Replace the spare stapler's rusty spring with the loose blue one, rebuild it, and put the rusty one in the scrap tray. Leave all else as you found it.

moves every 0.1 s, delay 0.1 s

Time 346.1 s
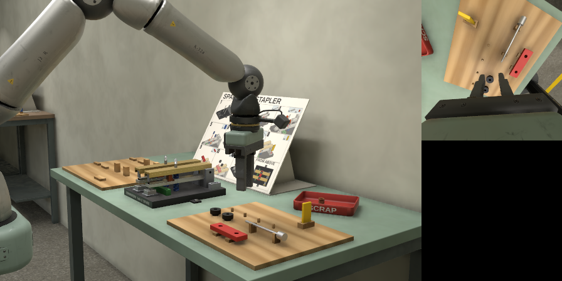C510 R522575516500600500452500412030e446473495

R524503452500521499500
R524502453500520499500
R521504459500518500500
R516510469500514500500
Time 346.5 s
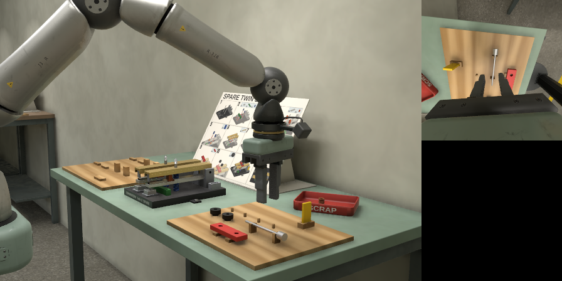C510 R533576495500600500427500432030e451478489

R510514481499508500500
R505515491499504499500
R502513497
R500508499500500500500
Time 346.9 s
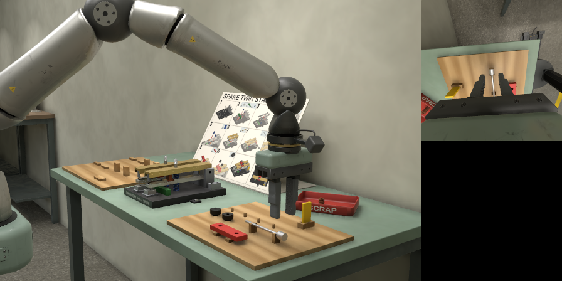C510 R538582486500600500418500443030e456484486

hold
R500501500
hold
hold
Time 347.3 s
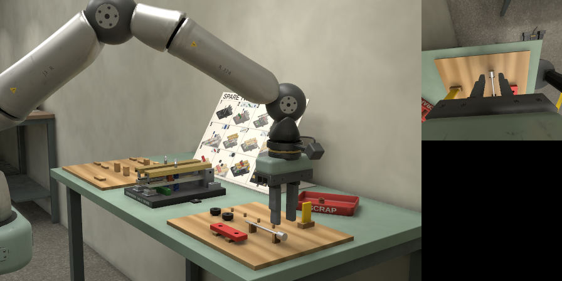C510 R538584485500600500418500443030e457485486

R500505500
R500511500e503505496
R500517500
R500519500
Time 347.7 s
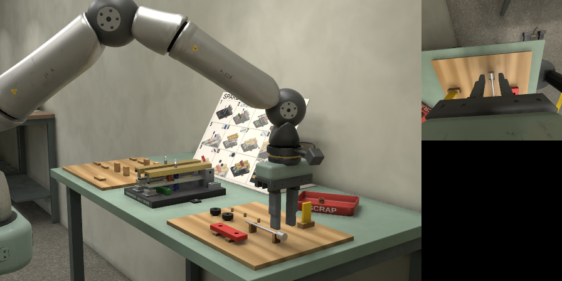C510 R538588485500600500418500443030e458487485

R501517500
R500513500500499500500
R500507500
hold
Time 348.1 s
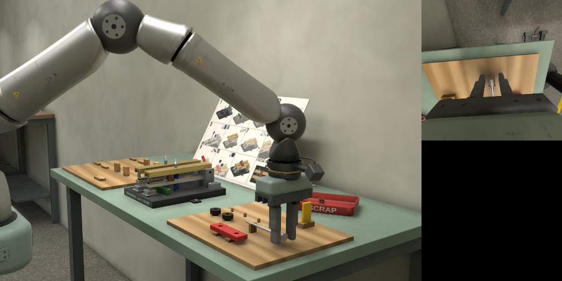C510 R538594485500600500418500442030e460489485

hold
R500500500500500500470
hold
hold
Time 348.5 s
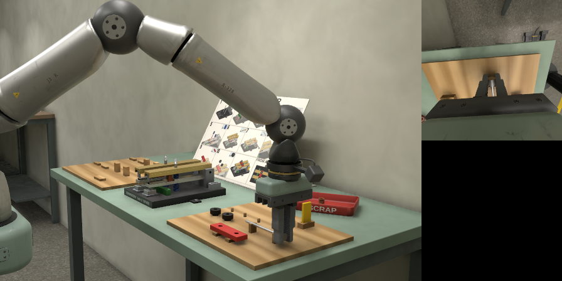C510 R538594485500600500418500442014e460489485

hold
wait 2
R500493500
R500485501
R499478506
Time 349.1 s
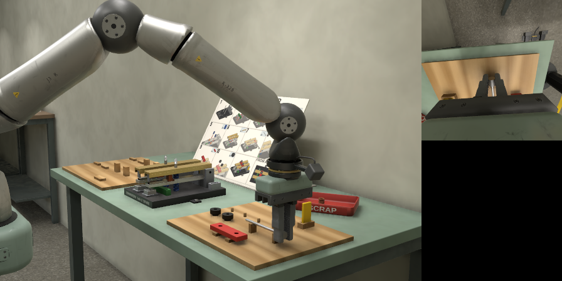C510 R538592485500600500418500442014e460489485

R497477513
R493483528
R491490541
R489496550
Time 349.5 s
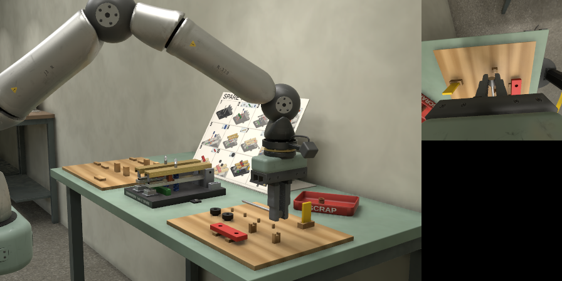C510 R536584497500600500418500442014e455483491

R488498552
R488498552
R489498553
R488498553e496498521
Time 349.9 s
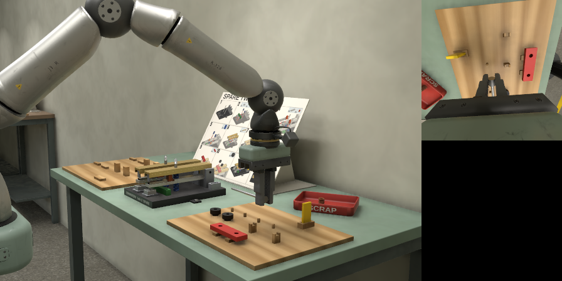C510 R531583517500600499418500442014e453481499

R488498552
R488498552
R488498553
R488498552
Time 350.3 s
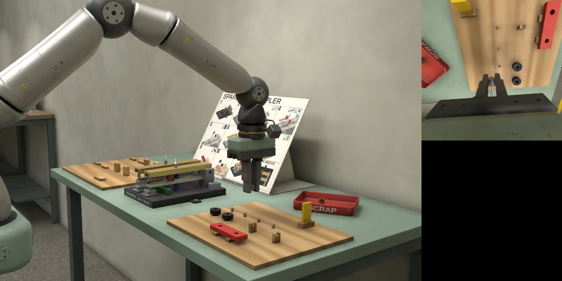C510 R525582543500600499418500442014e451481512

R489498551
R490500547
R491502539
R495506524
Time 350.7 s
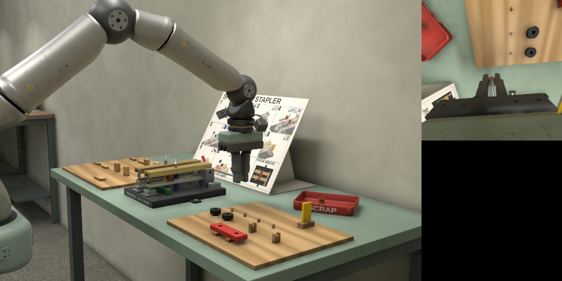C510 R521582561500600499418500442014e450484521

R498511511501501500500
R499510503
R500505501
R500501500
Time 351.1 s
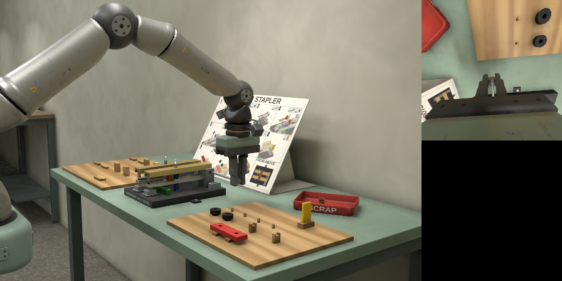C510 R520585566500600500418500443014e450486524

hold
hold
hold
R498500501500499500500
R497500503
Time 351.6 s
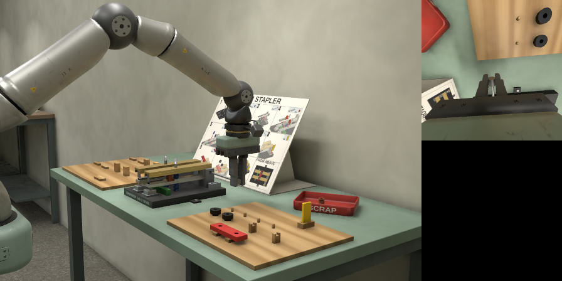C510 R519586566500600500418500443014e450486524

R497500505499499500500
R497500505
R497500504
R497500504
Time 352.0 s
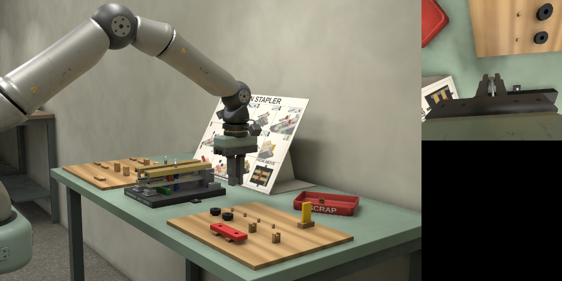C510 R518585568500600499419500442014e450486526

R497500505
R497500505
R497500504
R497500504
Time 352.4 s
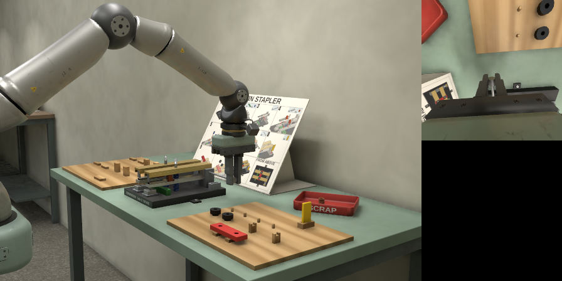C510 R517585570500600499419500442014e449486526

R497500504
R497500504
hold
hold
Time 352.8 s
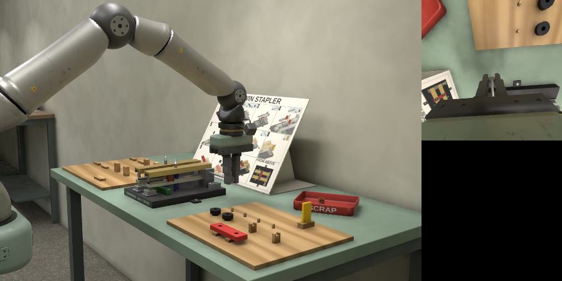C510 R516585572500600499418500442014e448486527

hold
R497500505
R494500509
R491500513
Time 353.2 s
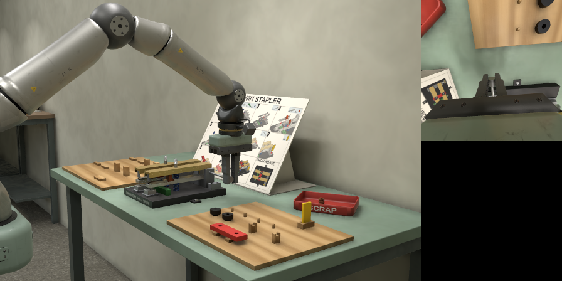C510 R514585574500600499419500442014e448486528

R490500514e497500503
R490500514
R491501513
R490501515
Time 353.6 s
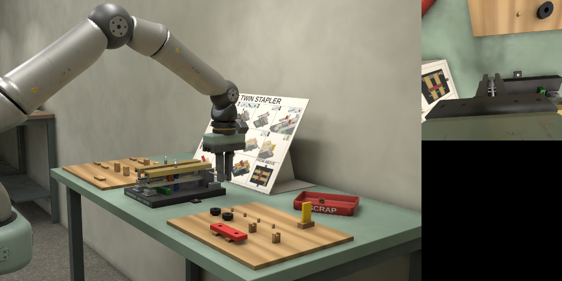C510 R510585580500600499418500442014e446486530

R490501515
R490501515
R490501514
R491501512
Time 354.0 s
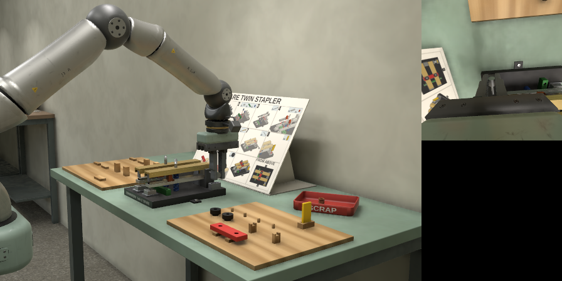C510 R506585585500600500419500442014e445486533

R494501509
R495501507
R497501505
R498501502
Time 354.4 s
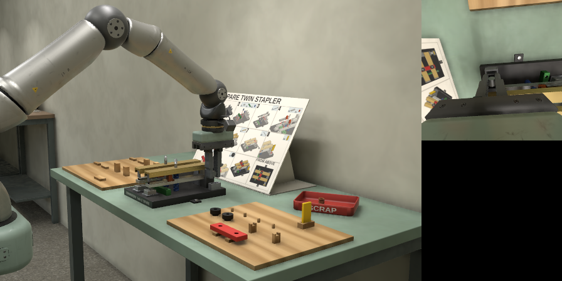C510 R503585589500600499419500442014e443486536

hold
hold
R500501500500500500516
hold
hold
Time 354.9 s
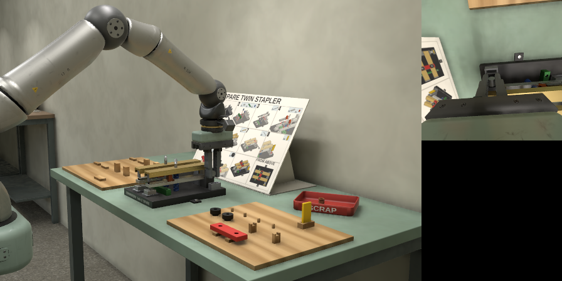C510 R503585589500600499418500442020e443486536

hold
R500496500
R501491499
R503485496500500500507
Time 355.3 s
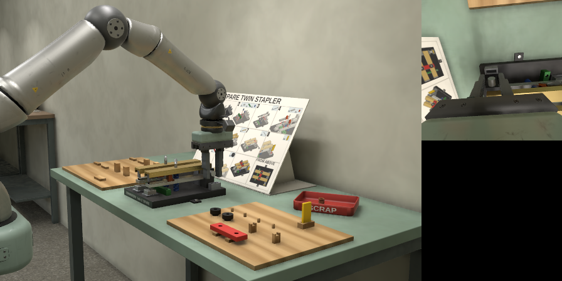C510 R503585589500600499418500442030e443486536

R507482490
R514484480
R522490468
R527494460
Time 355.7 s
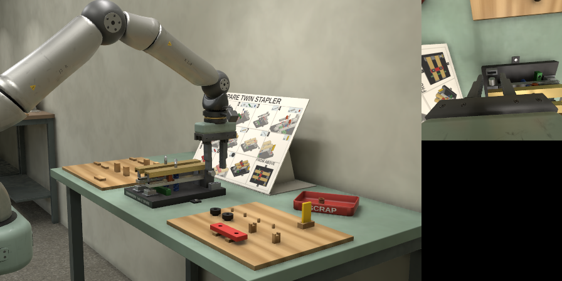C510 R507578585500600499418500442037e443483532

R528496458
R528497458
R528497457
R529497457
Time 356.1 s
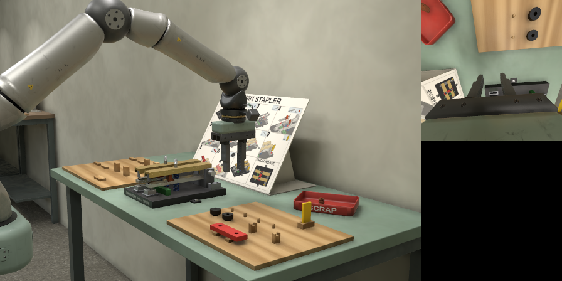C510 R519576567500600499418500442037e447483524

R529497458e515506478
R528497458
R528496458
R528497458
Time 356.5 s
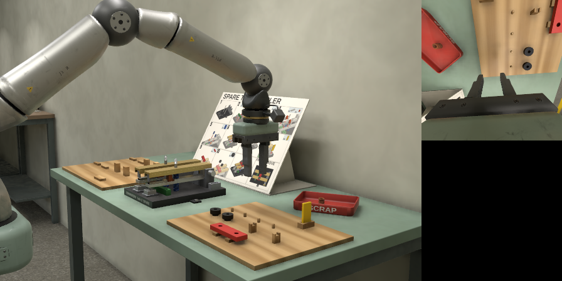C510 R531575548500600500418500442037e453485515

R529497458
R529497457
R529497458
R526498461
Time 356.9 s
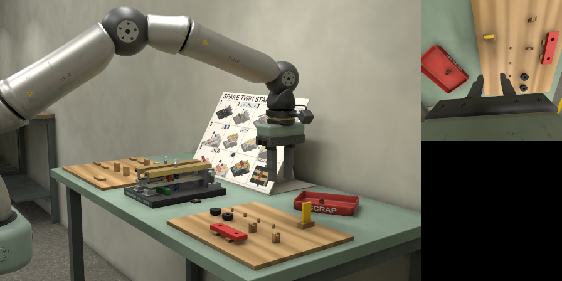C510 R544573530500600499418500442037e460491507

R523500466
R516504476
R508509488
R503509496
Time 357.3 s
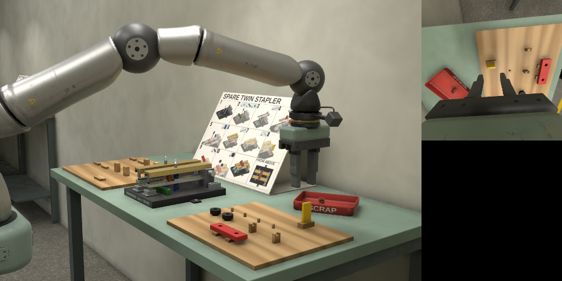C510 R554573515500600500418500442037e466499501

R501507499
R500504499500501500500
R500501500
hold
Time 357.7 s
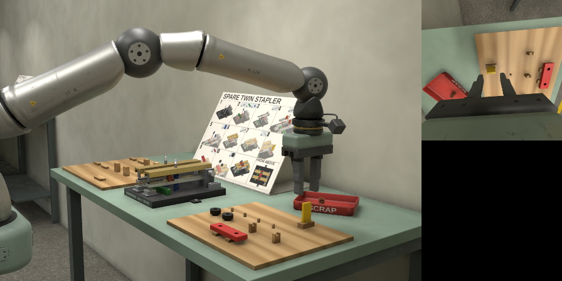C510 R555576514500600500418500443037e467501500

hold
hold
R500505500
R500511500
R501517500
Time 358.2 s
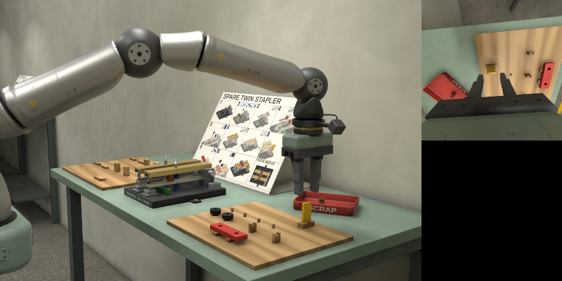C510 R555578514500600500418500443037e467502500

R501520500
R501518500
R501513500
R500507500
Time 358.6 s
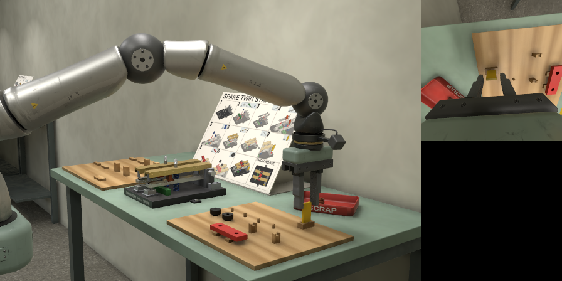C510 R555585514500600500418500443037e468504501

hold
hold
R500499500500500500463
hold
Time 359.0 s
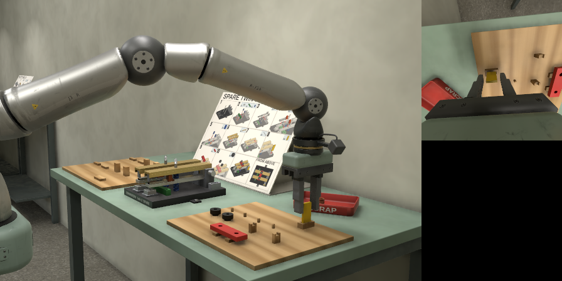C510 R555587514500600500418500443037e469505501

hold
hold
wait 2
R500493500
R500486501
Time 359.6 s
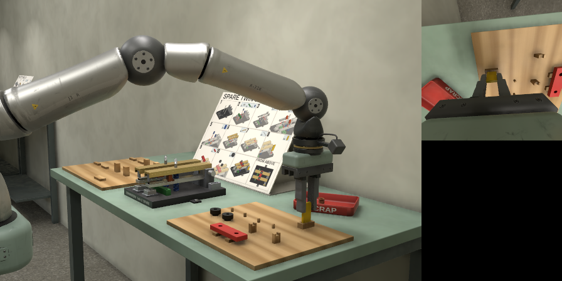C510 R555586514500600500418500443023e468504501

R499479502
R496476506
R489480517
R481487528
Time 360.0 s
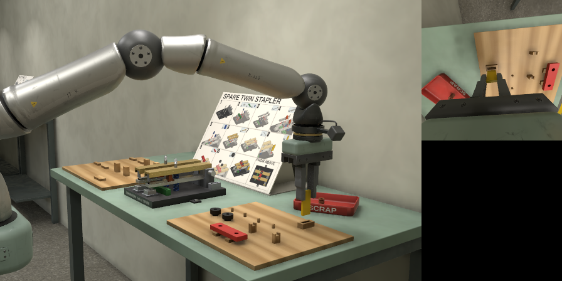C510 R554577516500600500418500443023e466499502

R475493537e484477512
R471497541
R470499544
R470499544
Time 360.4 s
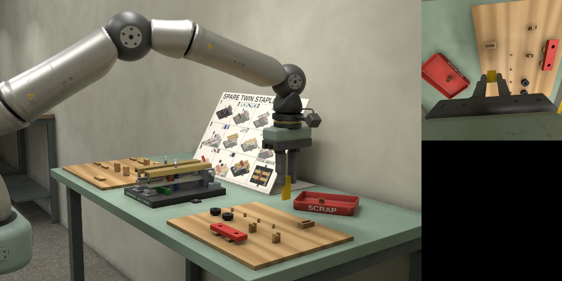C510 R542575532500600499418500443023e458489509

R471498544
R471498544
R470499544
R470499544
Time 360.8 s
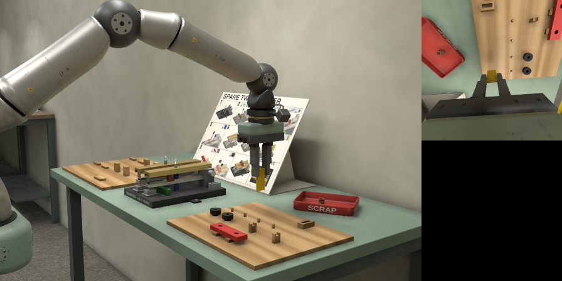C510 R529574552500600499418500443023e451484518

R471499544
R470499544
R470499543
R471500543e489498516
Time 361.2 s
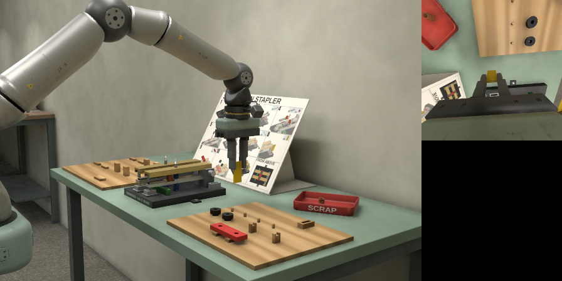C510 R516574571500600499418500443023e445482527

R474501539
R479503531
R486507520
R494510509
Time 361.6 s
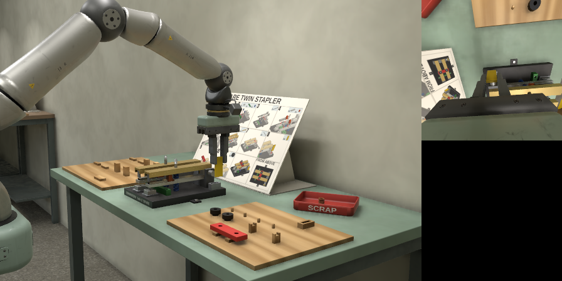C510 R506575585500600499418500443023e442482532

R499509502
R500505501
hold
R500500500
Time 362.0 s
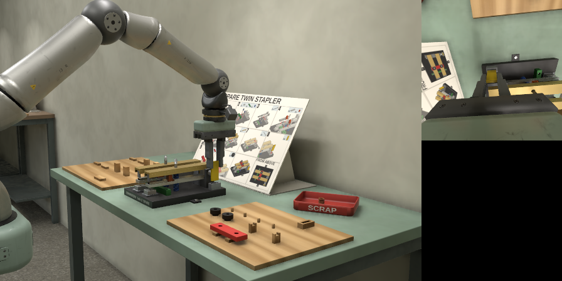C510 R505578588500600499418500443023e442483533

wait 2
R500501500
R500503499
R500505499
R500505500
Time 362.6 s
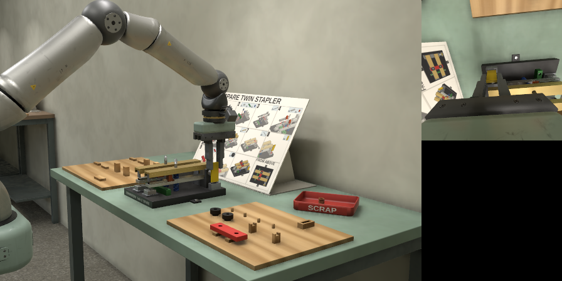C510 R505579587500600499418500443023e442484534

R500505500
R500505500
R500506500
R499506500
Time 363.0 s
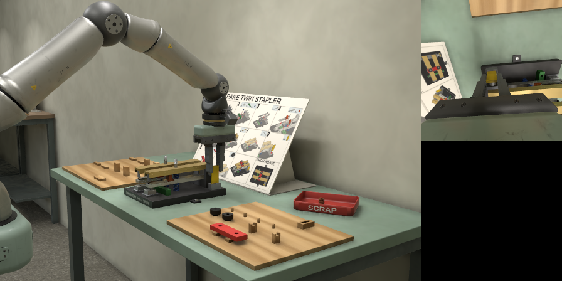C510 R505581587500600500418500443023e443484534

R499505500
R500505500
R501504500
R500502500
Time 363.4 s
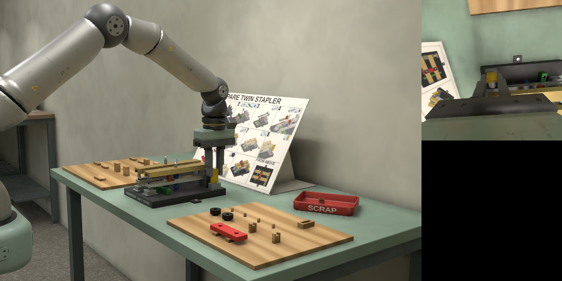C510 R505584588500600499418500443023e443485535

hold
hold
R500501500500500500514
hold
R500500500
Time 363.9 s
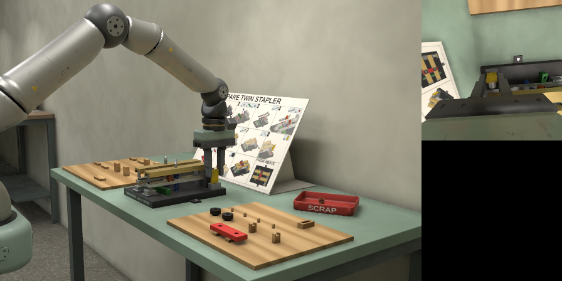C510 R505584588500600500418500443037e443485535

hold
R500496500
R500489500
R500482497500500500503
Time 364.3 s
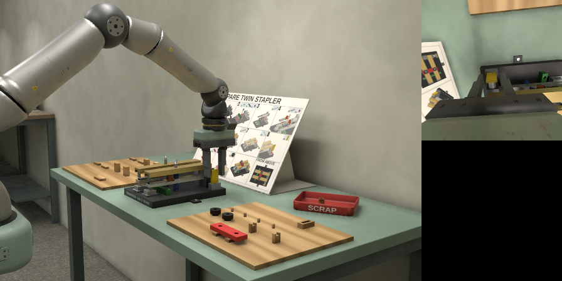C510 R505583587500600500418500443037e443485534

R501478492
R502480482
R502488469
R503496457
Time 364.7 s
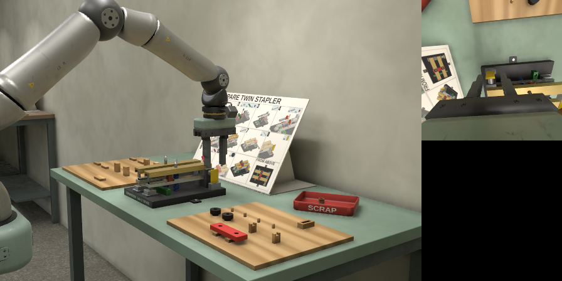C510 R505575584500600500418500443040e441481531

R504501450
R504503448
R503504447
R503505447e498489472
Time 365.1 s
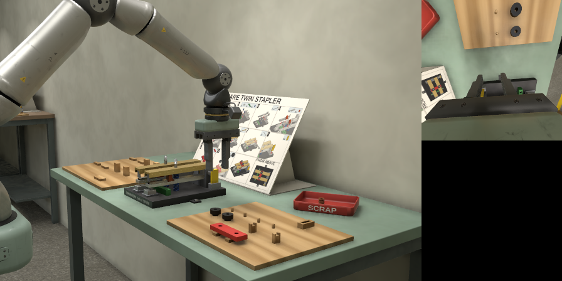C510 R507575563500600500418500443040e439473520

R504504447
R504504446
R503504447
R503505447
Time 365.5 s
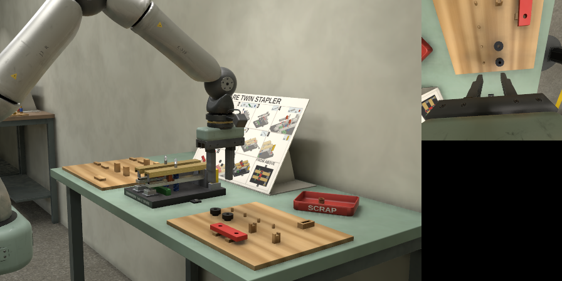C510 R508577539500600500418500443040e438469509

R504504447
R504504447
R504504447
R503506451
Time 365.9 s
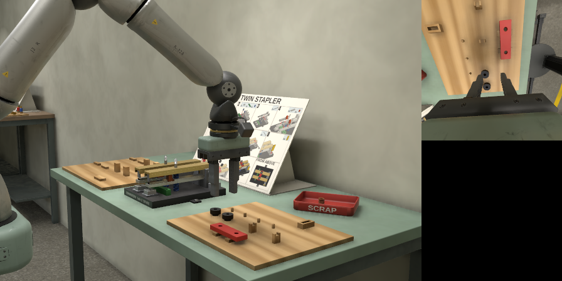C510 R510579513500600500418500443040e438467497

R502508460
R502511473
R501514486
R500513495
